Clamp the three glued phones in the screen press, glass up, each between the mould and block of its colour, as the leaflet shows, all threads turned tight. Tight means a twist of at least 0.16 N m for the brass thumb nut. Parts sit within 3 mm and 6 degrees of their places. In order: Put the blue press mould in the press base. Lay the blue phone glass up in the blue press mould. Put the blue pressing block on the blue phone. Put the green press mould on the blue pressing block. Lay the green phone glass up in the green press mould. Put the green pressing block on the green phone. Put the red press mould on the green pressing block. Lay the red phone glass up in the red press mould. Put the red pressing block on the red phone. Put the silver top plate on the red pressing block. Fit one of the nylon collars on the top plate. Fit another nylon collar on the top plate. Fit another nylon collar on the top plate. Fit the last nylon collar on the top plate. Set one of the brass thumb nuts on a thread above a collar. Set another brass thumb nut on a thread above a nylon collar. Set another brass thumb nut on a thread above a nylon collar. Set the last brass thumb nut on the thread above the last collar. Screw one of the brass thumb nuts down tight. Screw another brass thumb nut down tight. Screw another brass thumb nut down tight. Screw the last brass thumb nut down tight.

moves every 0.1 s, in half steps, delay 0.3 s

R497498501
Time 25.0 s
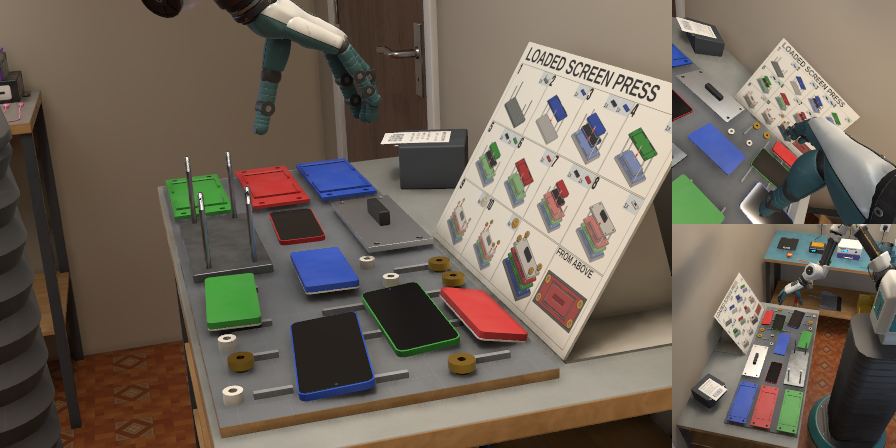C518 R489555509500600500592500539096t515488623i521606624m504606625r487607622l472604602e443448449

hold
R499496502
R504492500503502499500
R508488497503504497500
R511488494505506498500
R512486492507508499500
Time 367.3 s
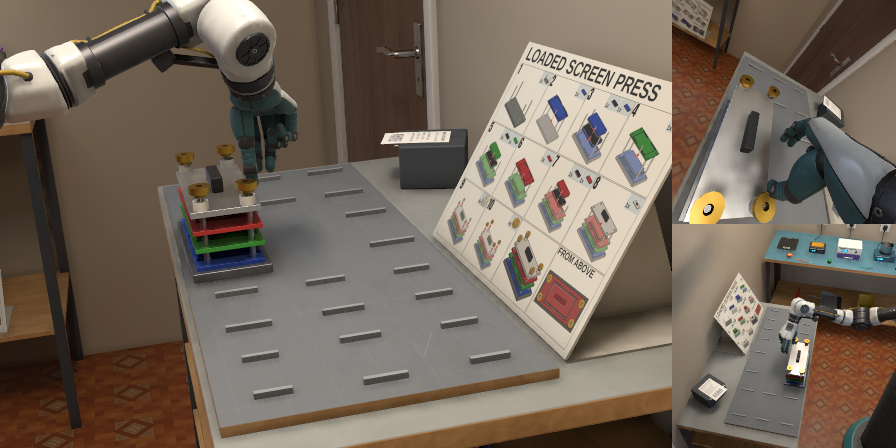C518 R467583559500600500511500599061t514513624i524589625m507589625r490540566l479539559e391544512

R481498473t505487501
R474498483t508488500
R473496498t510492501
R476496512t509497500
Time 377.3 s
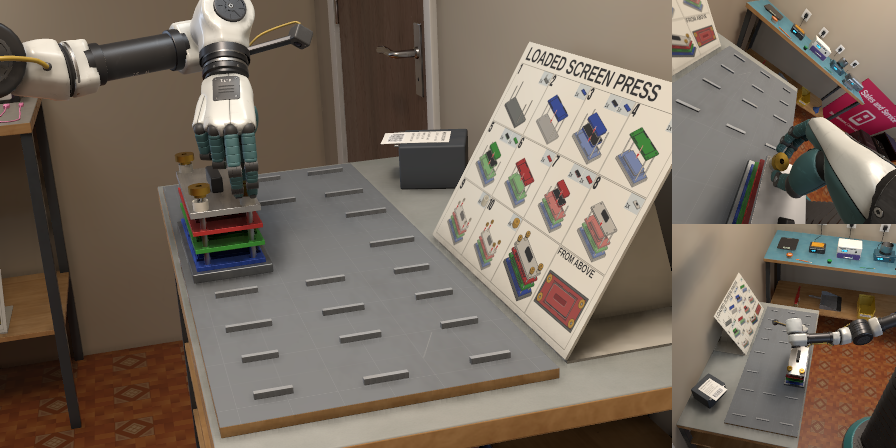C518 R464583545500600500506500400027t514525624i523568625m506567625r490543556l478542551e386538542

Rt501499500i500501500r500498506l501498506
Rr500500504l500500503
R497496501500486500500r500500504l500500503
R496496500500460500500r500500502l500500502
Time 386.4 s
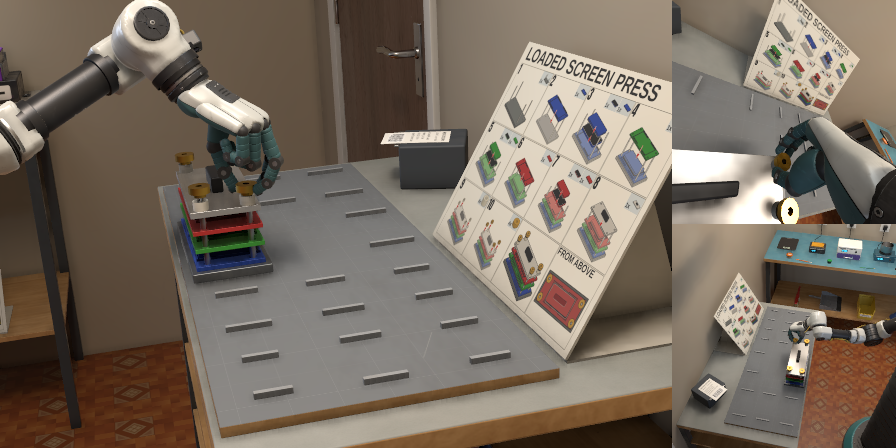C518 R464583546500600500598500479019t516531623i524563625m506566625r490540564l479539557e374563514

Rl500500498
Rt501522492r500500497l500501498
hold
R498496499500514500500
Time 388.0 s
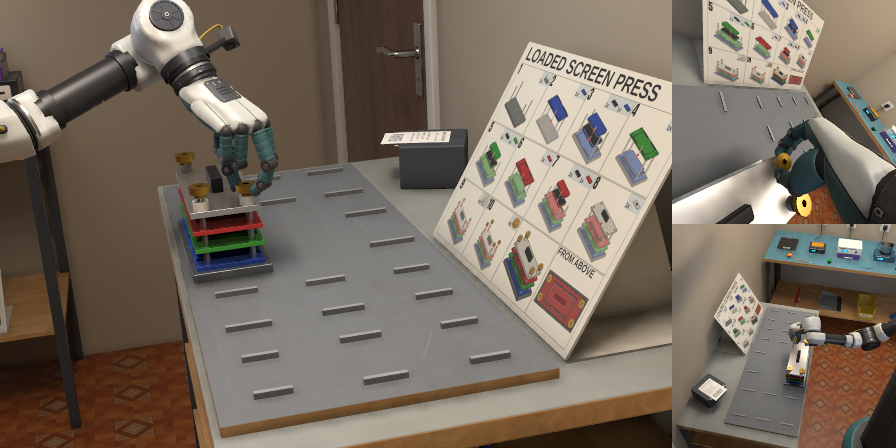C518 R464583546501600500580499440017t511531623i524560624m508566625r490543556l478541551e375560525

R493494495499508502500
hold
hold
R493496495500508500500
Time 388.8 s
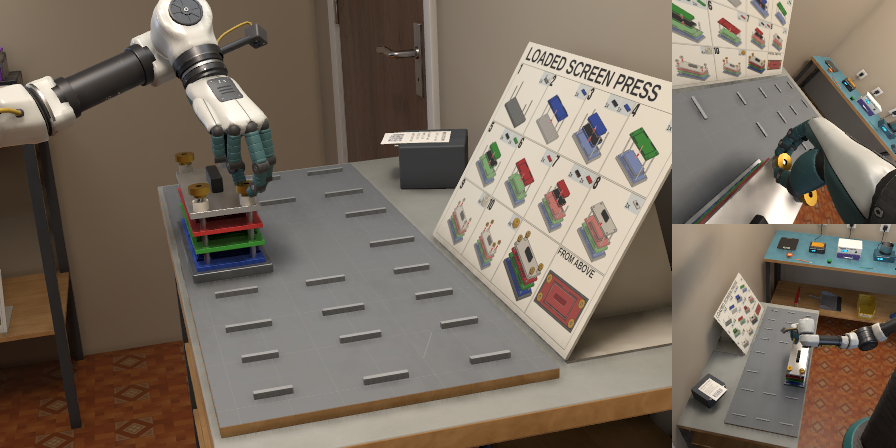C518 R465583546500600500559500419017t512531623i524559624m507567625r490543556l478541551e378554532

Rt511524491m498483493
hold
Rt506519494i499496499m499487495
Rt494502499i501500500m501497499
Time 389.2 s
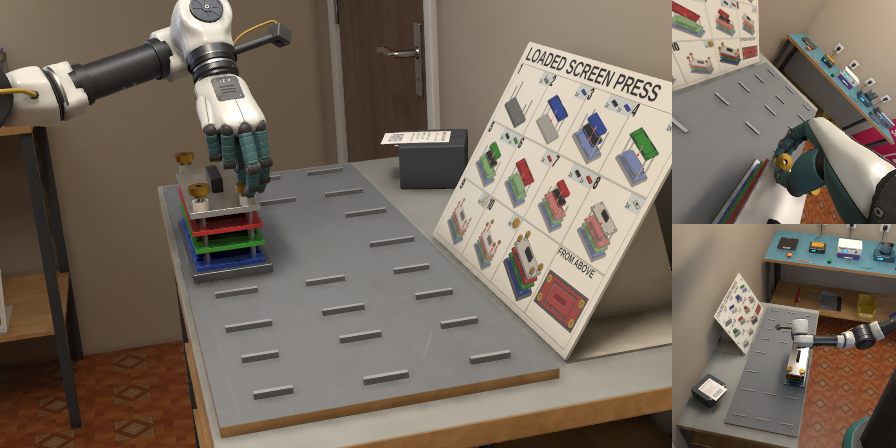C518 R465583546500600500538500407017t512531623i524558624m507567625r490543556l478541551e382548537

Rt491494501i501503501m501502501
Rt491492500i500505500m500504500
Rt492492500i500506500m500506500
R494498500500500500500t496493500i500509500m500506499r500498504l500500503
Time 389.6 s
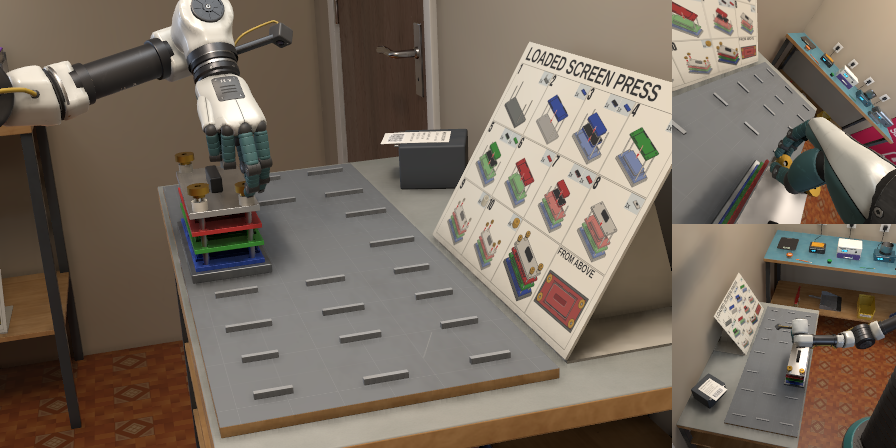C518 R465583546500600500537500407013t521534623i524558624m507567625r490543556l478541551e382548537

Rt499495501i500510501m500501500l500499503
Rt502498501m499498500r500498506l501498506
Ri500502501l500499503
Rr500500504l500500503
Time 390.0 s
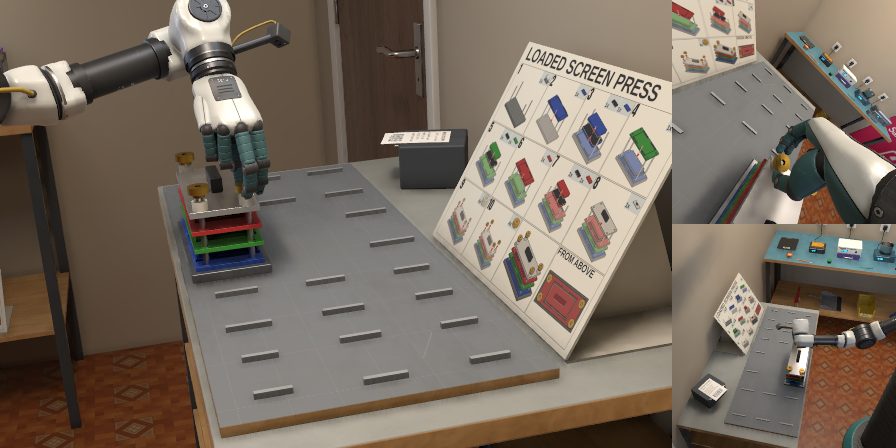C518 R464583545500600500537500407031t513524623i524567624m507573625r490542558l478541552e382548537

R496496500500494500500r500500502l500500502
R494496500500464500500i500499500r500500502
R493496497500430500500r500500502l500500501
R493496497500414500500l500500501
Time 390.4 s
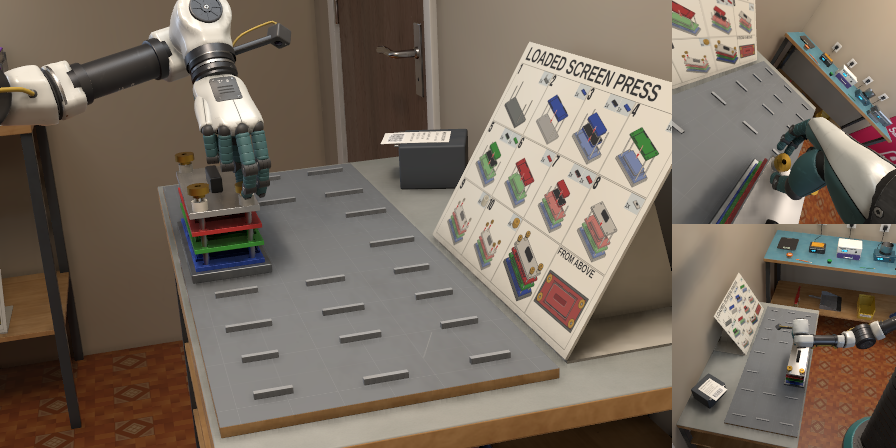C518 R465583546500600500537500407033t514523624i524571625m506571625r490541564l478540557e382548537

R494494498501412498500
R497496501501410498500
R499496504500416500500l501499501
R499496504500448500500
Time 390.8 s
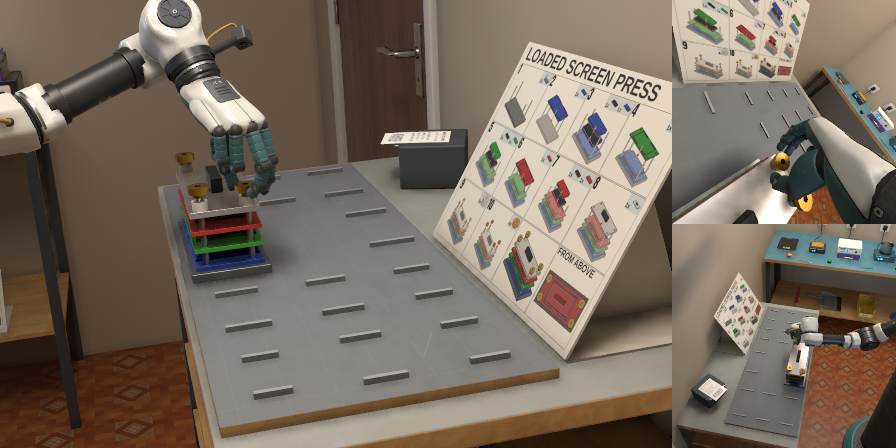C518 R464583545500600500577500436033t514523624i524570625m506571625r490541566l478540559e377557528

R497496501500480500500
hold
hold
hold
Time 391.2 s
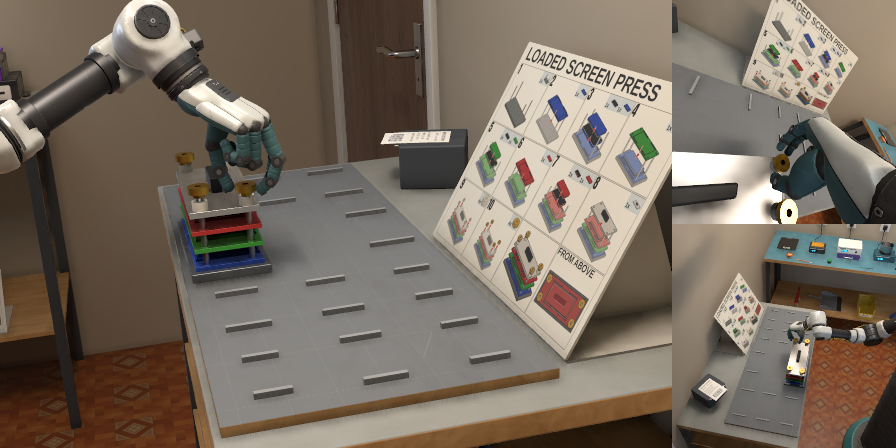C518 R464583546500600500598500479033t514523624i524570625m506571625r490541566l479539560e374563514

hold
hold
R497498497
hold
hold
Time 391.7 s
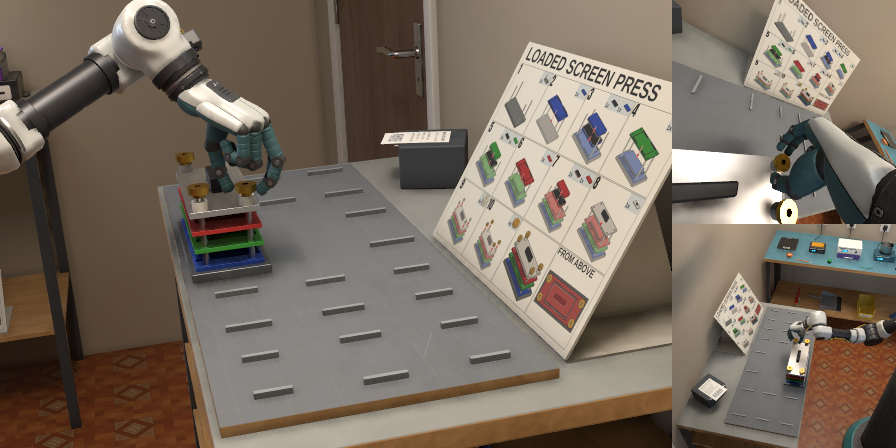C518 R464583546500600500598500479033t514523624i524570625m506571625r490541566l479539560e374563514

hold
Rt501505500i500495500m500495500
hold
Rt500505500i500495500m500495500
Rt500504500i500495500m500495500
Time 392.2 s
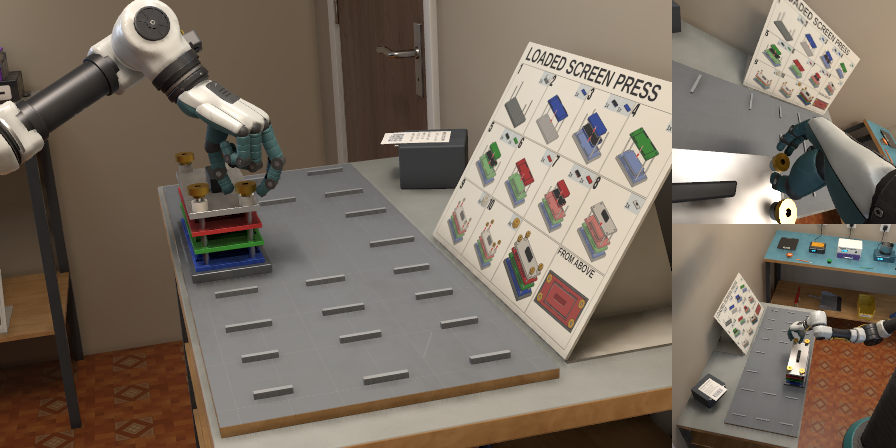C518 R464583545500600500598500479033t514523624i524570625m506571625r490541566l479539560e374563513

Rt500499500i500498500m500499500
Rt501512497i499496499m500494498r500500499l500501499
Rt503525491i498490496m500489494r500500497l500500497
Rt504533486i498486494m499484492
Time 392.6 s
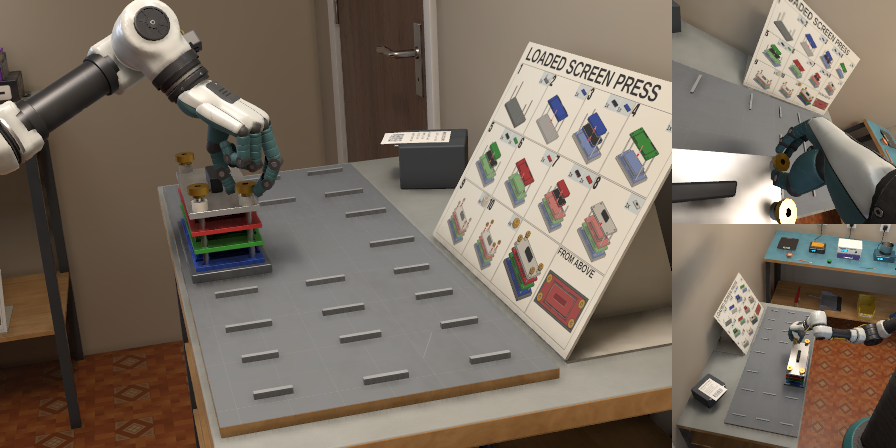C518 R464583545500600500598500479022t515527625i524564625m506565626r490541566l479539560e374563513

Rt503528489i498488496m499486494r500500497l501500497
Rt502521493i498492498m500489496r500500497
Rl501501498
Rr499500497l500500498
Rl500500498
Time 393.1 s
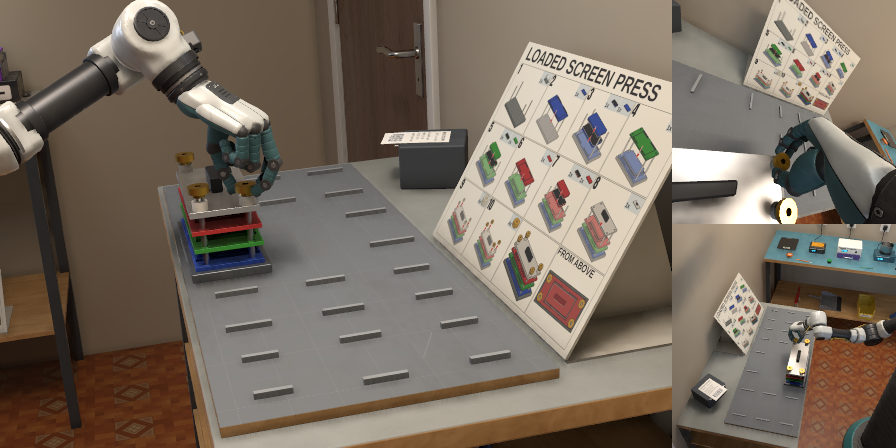C518 R464584545500600500598500479018t515530624i524562624m505564625r491541563l479539557e374563513

Rr500501497l500500498
R498496499500514500500
R500496500500536500500
R500496500500552500500t503524491i499490496m499488494r499501498l500501499
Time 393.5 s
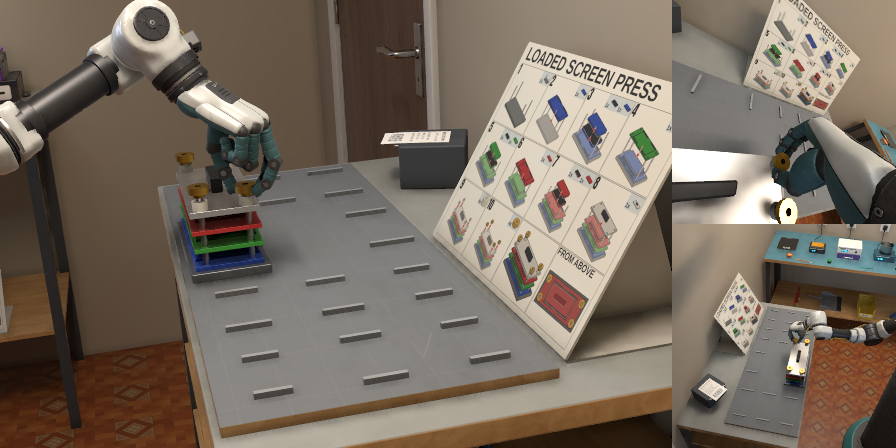C518 R464584545500600500598500479019t515530624i523562625m506565625r490540559l479539554e374563513

R500496500498556499500t505527489i498489496m499486494
R498494499498546499500t508530488i498489496m499485493r500501499l500501499
Rt511530487m499484493r500501499l500501499
R497494497500508500500
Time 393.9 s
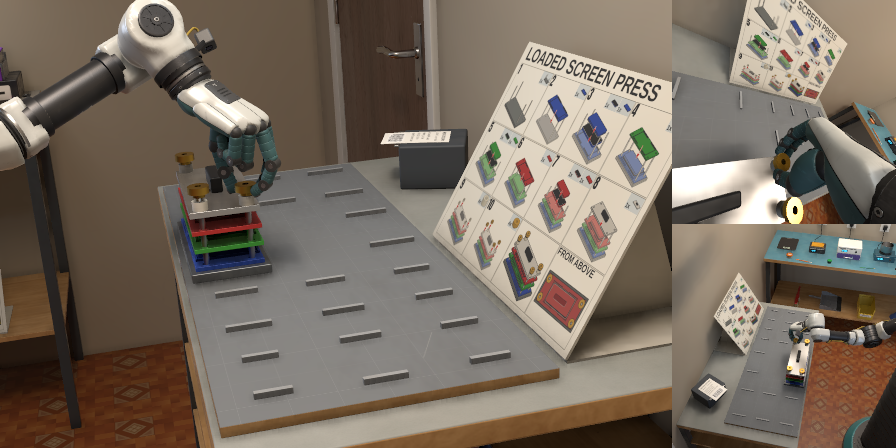C518 R464584546500600500591500459019t512530624i524561625m506565625r490542557l479540552e374561519

Rt514529488
hold
R497494497500518500500t515528489m500485493
R500494496500546500500t515527490i497491497
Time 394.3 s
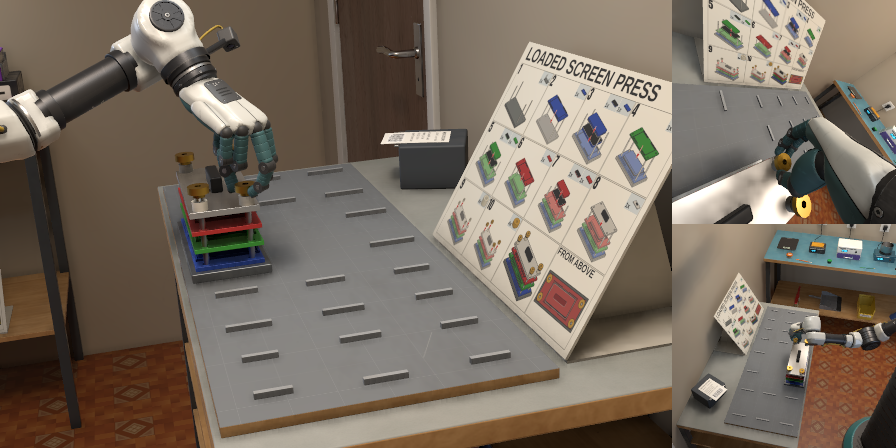C518 R464584546500600500581500441017t508531623i525560624m506565625r490543556l478541551e375559525

R499494497498552499500t516526490m500486494
R500494500498530499500t517526490m499488495
R500494500500510500500i497491497
Rt519525491
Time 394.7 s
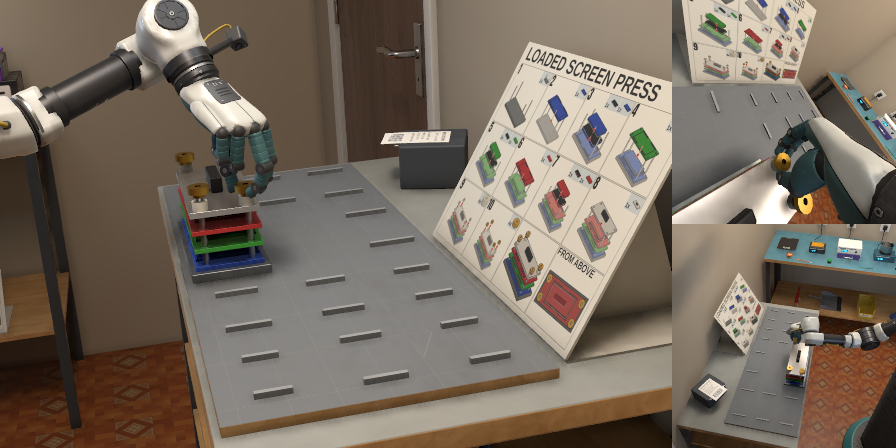C518 R464584545500600500571500430017t508530623i525561624m506564624r490543556l478541551e377557528

Ri498492497
R499494497500520500500
R497496497500548500500t507526490i498491497m499487494
R497496497500552500500t503527489i498490496m499485493
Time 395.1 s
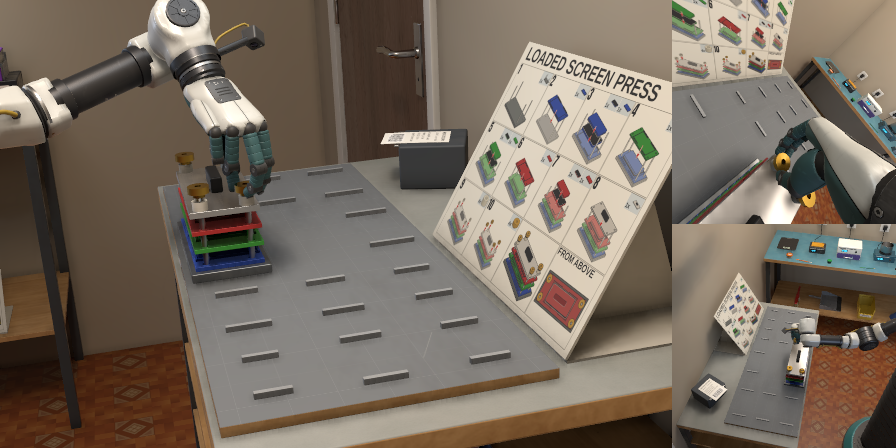C518 R464584546500600500562500422019t509529623i523561625m506564625r490543556l478541551e378555531

R492494499500530500500t493519492m500487495
R488494504500510500500t493510496i499491497m500487495
Rt492507498i500491498m500488496
Rt492506498i500492498
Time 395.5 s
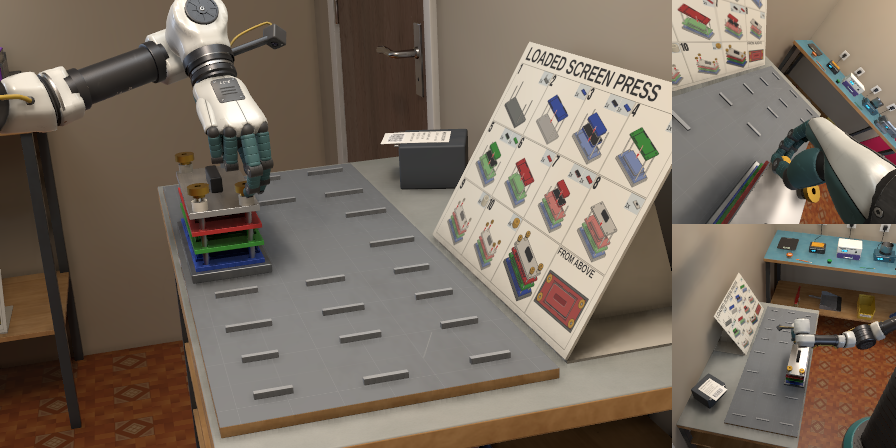C518 R466584545500600500541500409000t526548618i522556623m505561624r490543556l478541551e382549536

Rt494502499i500494498m499491496r500500501l500500501
Rt491489504i500504500m499501499r500499504l501499503
Rt489473506i501516501m500512500r500498508l501498507
Rt489468506i501517501m500516500r500499506l500499505
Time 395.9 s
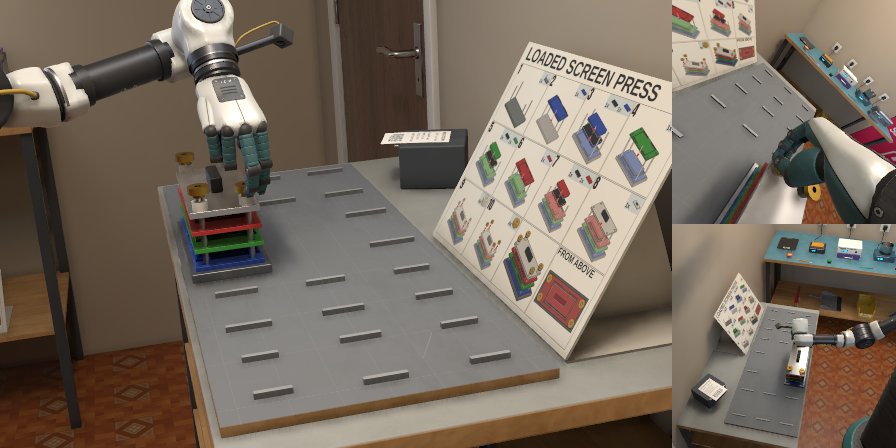C518 R466583545501600500537499407000t526549618i523557624m507560625r490543556l478541551e382548537

Rt486463506i500514501m500514501r500500502l500499502
Rt485466503m500506501r500500502l500500502
Rt493486500
Rt500501500r500500502
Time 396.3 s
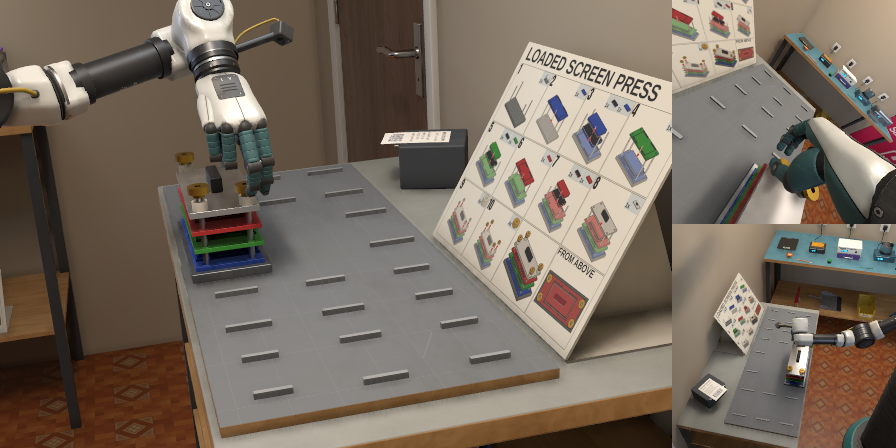C518 R466582545501600500536499407026t524532622i524573625m506574625r490541563l478540557e382548537

Rt503507501r500500502l501500501
Rr500499501
R497494501t502503500r500499501
R496492500
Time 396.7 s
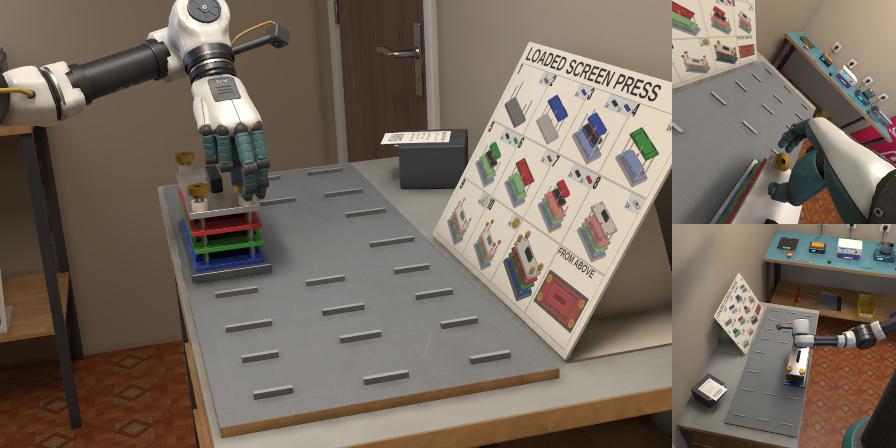C518 R464583545500600500537500407050t513512624i523577626m506577626r490541565l478540559e382548537

R496482500
R496468500
R498460499
R498462499
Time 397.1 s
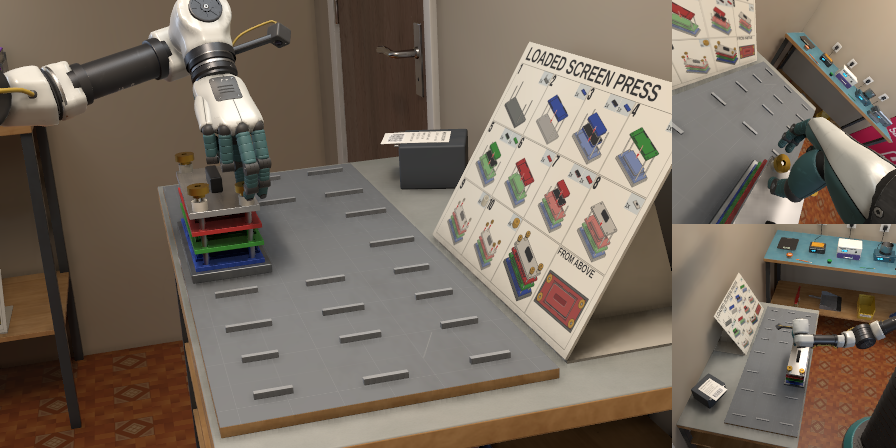C518 R465583545500600500537500407046t515516625i523577626m506577626r490540566l479539559e382548537

R496472499
hold
hold
hold
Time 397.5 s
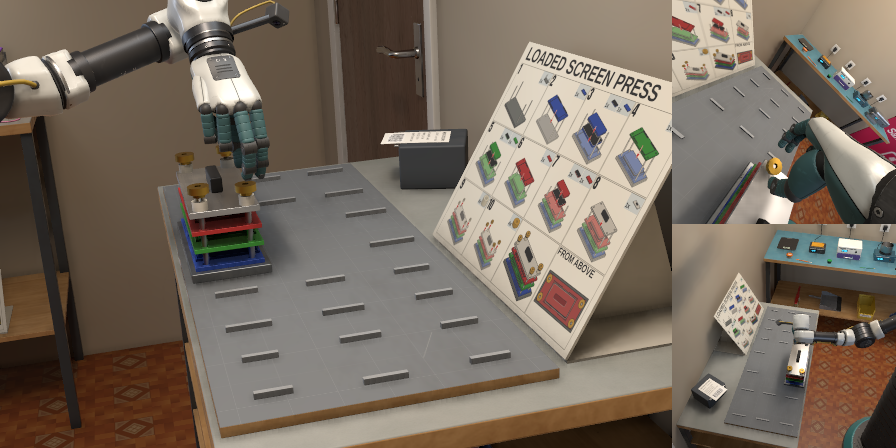C518 R465576545500600500537500407046t515516625i523577626m506577626r490540566l479539559e383547537

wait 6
R497496503
hold
hold
hold
R495496496500494500500t500489500i500512500m500512500
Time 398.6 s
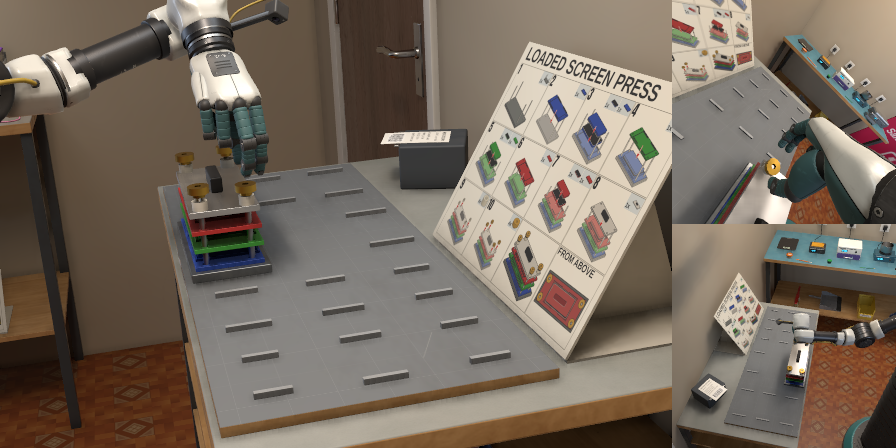C518 R465575545500600500537500407046t515516625i523577626m506577626r490540566l479539559e383546537

R496494490500484500500t500488500
R495496481500470500500
R495496474500458500500
R494496467500446500500
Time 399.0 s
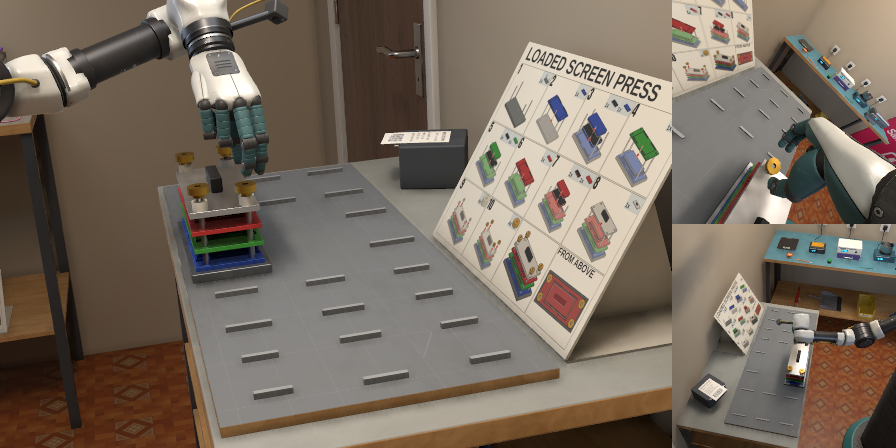C518 R465575545500600500538500408052t515514625i523580626m507580626r490540566l479539559e383547537

R494496465500440500500
R493496465500438500500
R494498465500440500500
R495514470501450498500
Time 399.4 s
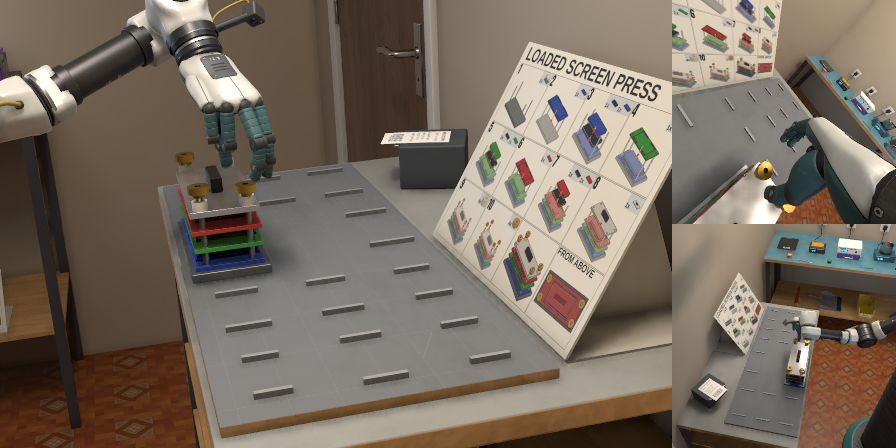C518 R464575540500600500563500423069t515504625i523589626m507589626r490540566l479539559e380555527

R496530479501464498500
R496534490500480500500
R496526499
R497514501
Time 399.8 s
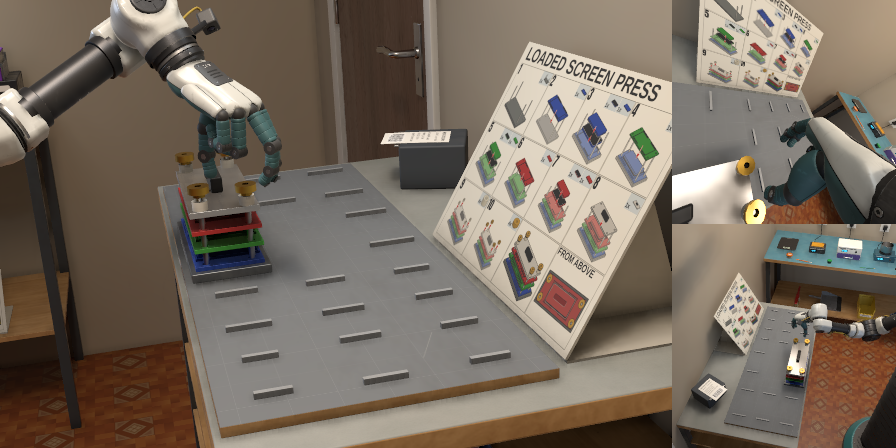C518 R464577533500600500590500456070t515504625i523589626m507589626r490540566l479539559e377560507

hold
hold
hold
hold
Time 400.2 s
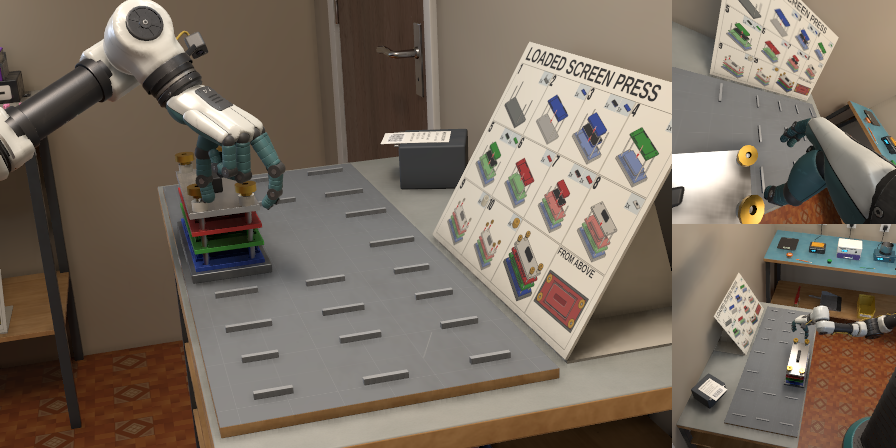C518 R463583532500600500593500464070t515504625i523589626m507589626r490540566l479539559e374562502

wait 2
R488496513
R480496522
R475496520
R470496511502500501500
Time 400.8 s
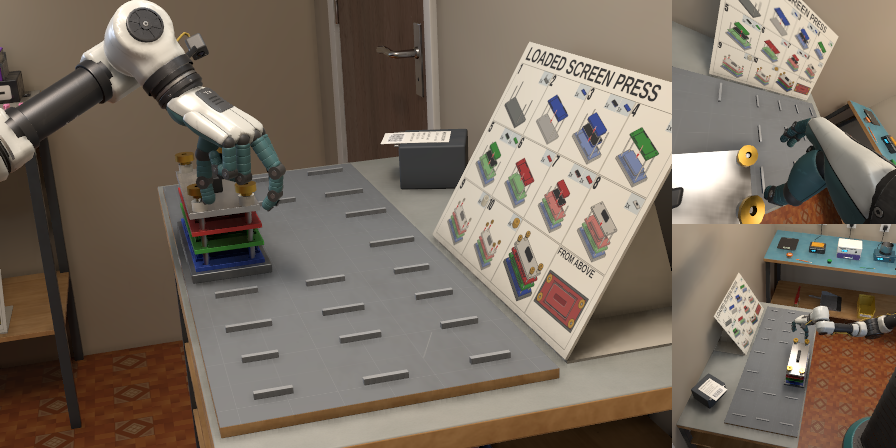C518 R463583531500600500593500464070t515504625i523589626m507589626r490540566l479539559e374562502

R467498513t502491500
R468498521t504487500
R476498527t506486499
R488498530t509489499
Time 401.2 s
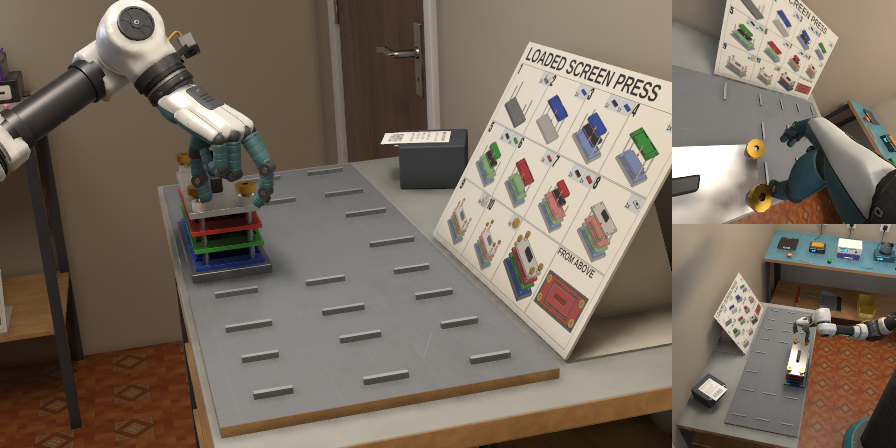C518 R460583534500600500593500464060t512514625i523589626m507589626r490540566l479539559e372564503

R505498526t508495499
R516500515t502501500
R524498505t498505501
R525498497
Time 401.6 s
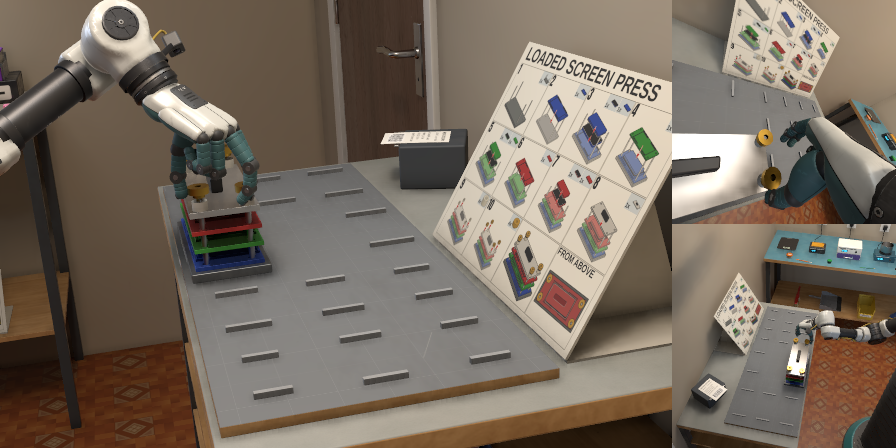C518 R455583538500600501593500464074t515500624i523589626m507589626r490540566l479539559e369566507

R523494490t497506501
R520496482t496509501
R514496476t494511501
R505496472t491512501
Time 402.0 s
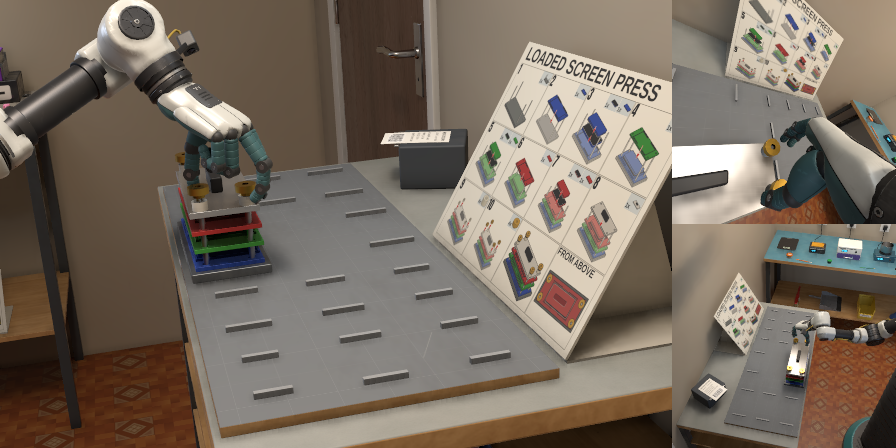C518 R460583541500600501593501464077t518497624i523589626m507589626r490540566l479539559e372564511

R491496473t488509500
R480498479t487504499
R472498489t491499499
R467496502t495495499
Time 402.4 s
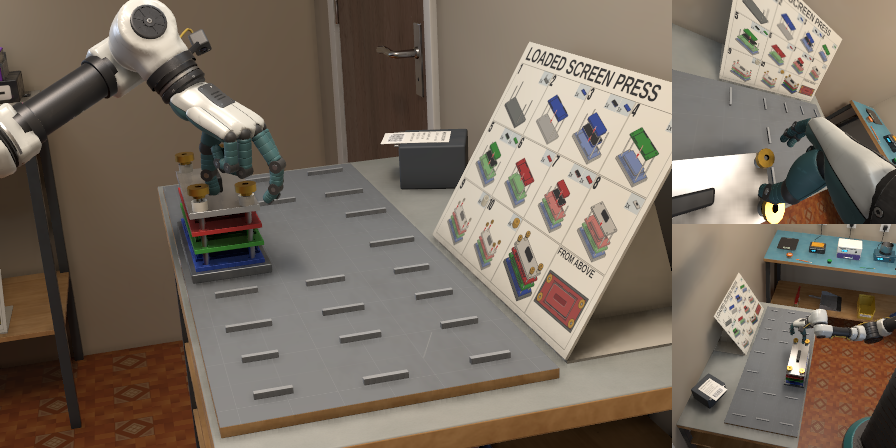C518 R463583538500600501593500463068t522506625i523589626m507589626r490540566l479539559e374563508

R470496511t501494500
R473498519t504492500
R480498522t507490500
R490498526t508491500
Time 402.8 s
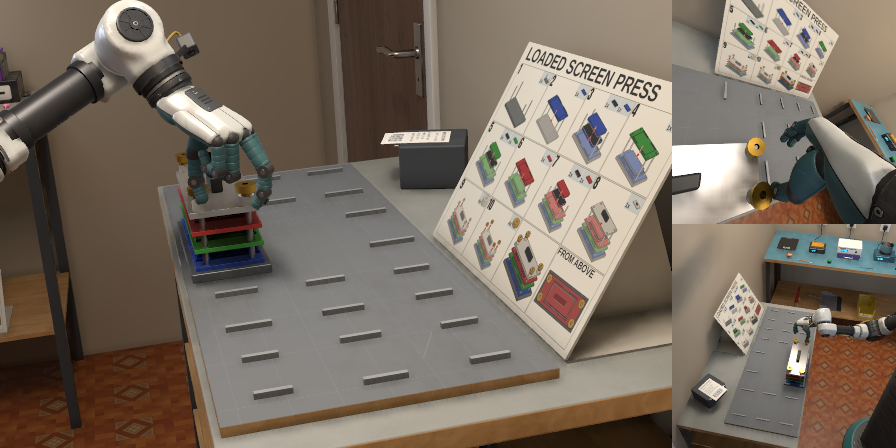C518 R459583534500600500593500463061t508513624i523589626m507589626r490540566l479539559e372564503

R504496523t509494500
R514496519t509498501
R522498509t505501501
R526498500
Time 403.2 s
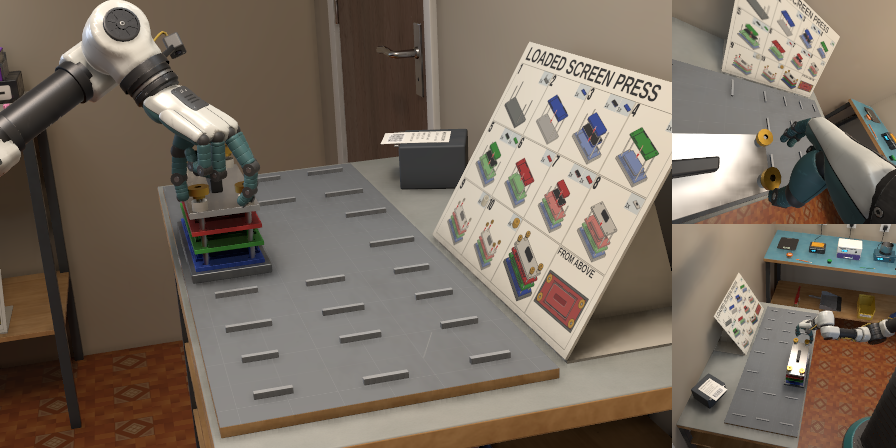C518 R455583538500600500593500464072t510502624i523589626m507589626r490540566l479539559e369566507

R526496489t500505500
R522494483t498507500
R513496477t495509500
R504496474t493508501
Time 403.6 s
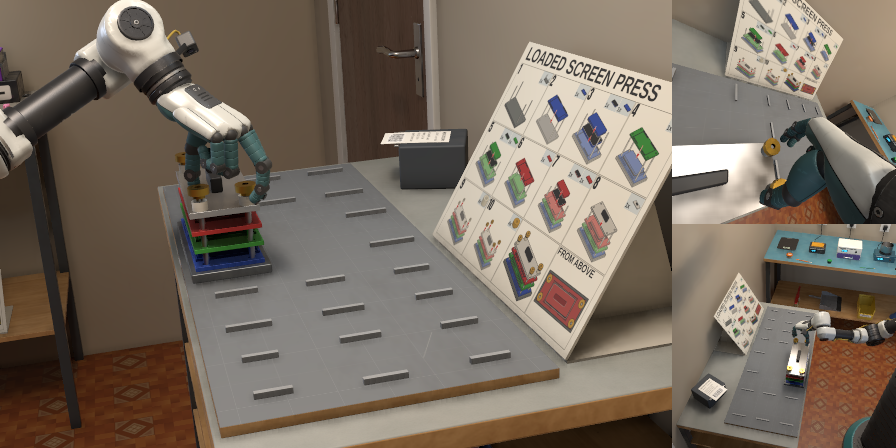C518 R459584541500600500593501464077t520497624i523589626m507589626r490540566l479539559e372564510

R491496475t491506500
R480498481t489502500
R470498490t489498500
R466498499t490494500
